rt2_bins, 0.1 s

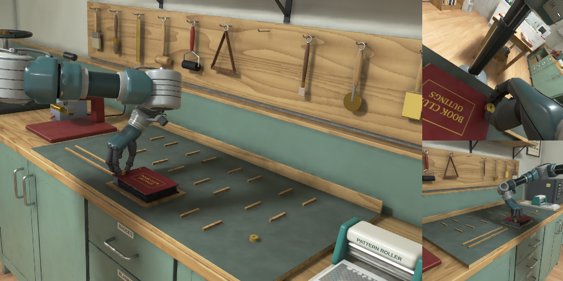R 440 -243 69, -1 0 -100, -84 55 1, 15, tips 15 33 124, 24 62 125, 6 63 125, -10 41 65, -22 39 59. Base. Camera -762 -842 612, 92 24 -31, 28 -96 6

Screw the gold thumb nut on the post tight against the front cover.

0 128 128 128 128 126 90 255 128 128 128 128 128 128 128 128 128 128 128 128 128 129 128 128 128 128
